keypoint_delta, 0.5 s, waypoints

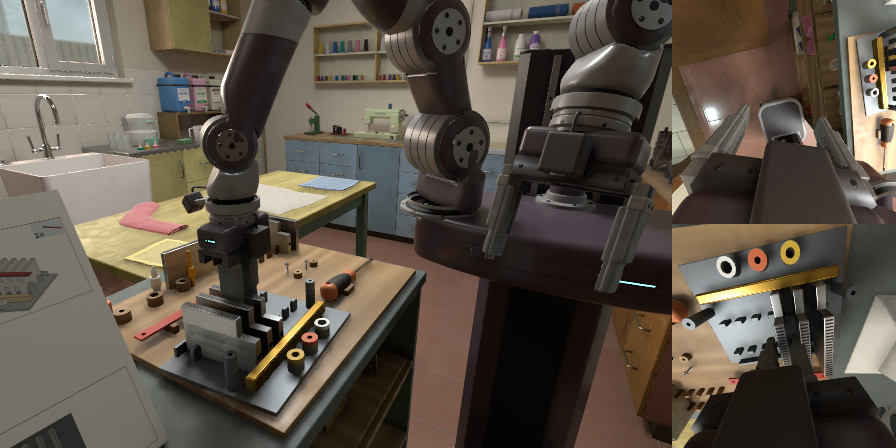R -135 281 474, 0 100 0, -40 0 -91, 21. L 206 151 332, -22 96 -19, -64 0 77, 94. Base. Camera 365, 0 33 94, 100 -1 0

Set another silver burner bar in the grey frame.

R500500500498500495502500504 L500500500 B500500500
